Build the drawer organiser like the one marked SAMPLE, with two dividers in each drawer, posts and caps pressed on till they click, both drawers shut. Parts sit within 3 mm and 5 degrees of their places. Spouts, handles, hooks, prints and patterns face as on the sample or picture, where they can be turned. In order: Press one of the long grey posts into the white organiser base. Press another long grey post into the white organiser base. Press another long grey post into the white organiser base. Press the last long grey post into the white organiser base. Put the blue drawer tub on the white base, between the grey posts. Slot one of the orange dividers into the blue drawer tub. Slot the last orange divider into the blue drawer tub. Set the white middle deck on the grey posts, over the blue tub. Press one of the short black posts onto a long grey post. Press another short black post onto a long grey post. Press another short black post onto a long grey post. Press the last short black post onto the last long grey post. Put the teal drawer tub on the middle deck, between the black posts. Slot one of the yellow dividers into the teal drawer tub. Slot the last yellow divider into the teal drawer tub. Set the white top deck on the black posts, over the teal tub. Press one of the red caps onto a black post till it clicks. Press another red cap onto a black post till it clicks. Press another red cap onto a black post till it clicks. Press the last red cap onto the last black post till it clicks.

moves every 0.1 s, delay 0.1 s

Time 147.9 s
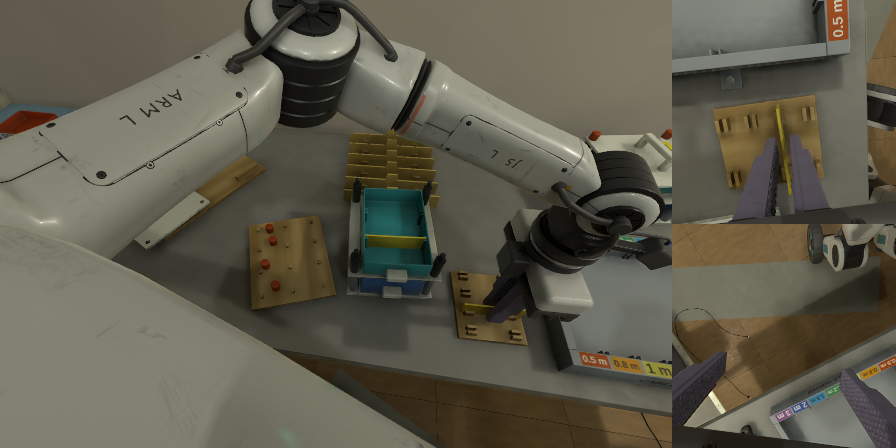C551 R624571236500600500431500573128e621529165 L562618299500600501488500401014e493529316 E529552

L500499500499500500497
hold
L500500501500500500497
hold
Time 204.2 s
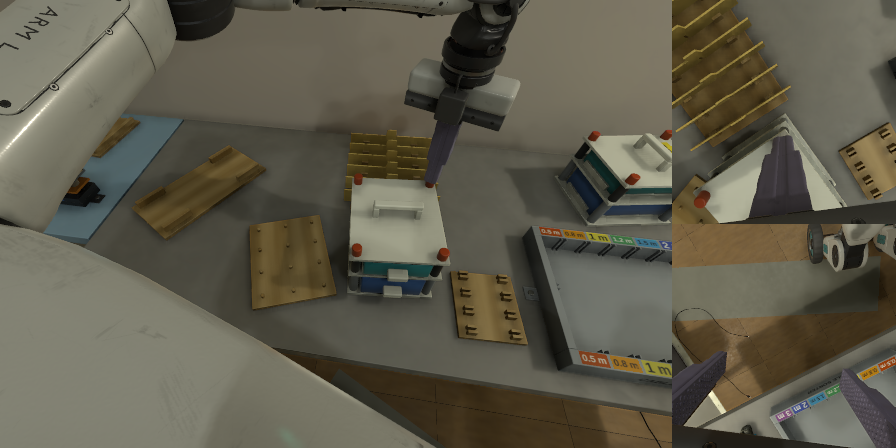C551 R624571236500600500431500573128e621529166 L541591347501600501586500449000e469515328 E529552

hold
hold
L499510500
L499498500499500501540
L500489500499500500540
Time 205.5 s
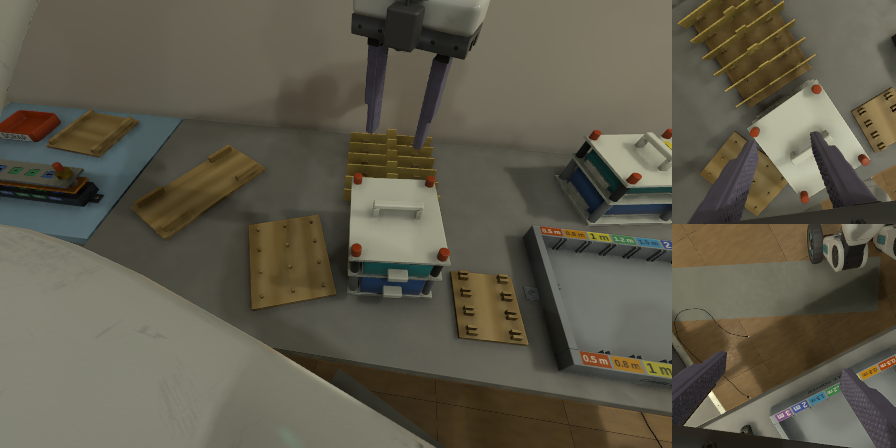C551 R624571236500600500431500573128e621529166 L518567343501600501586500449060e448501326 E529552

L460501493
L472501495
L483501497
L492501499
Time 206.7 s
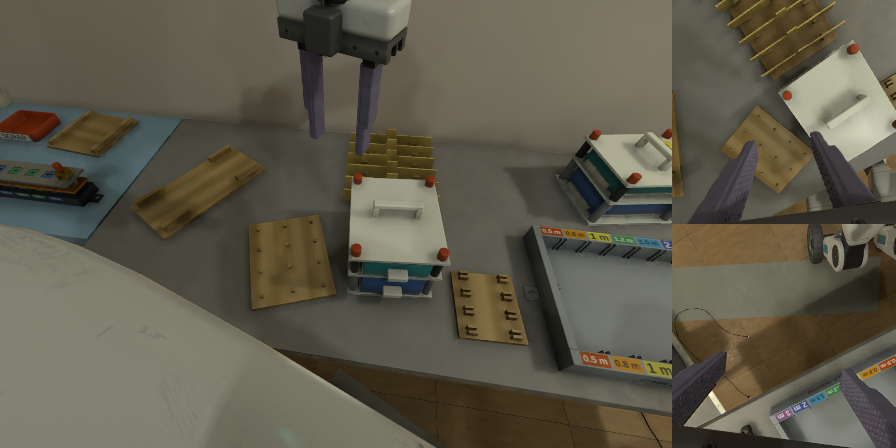C551 R624571236500600500431500573128e621529166 L501567340500600500586500449060e428503325 E529552

done
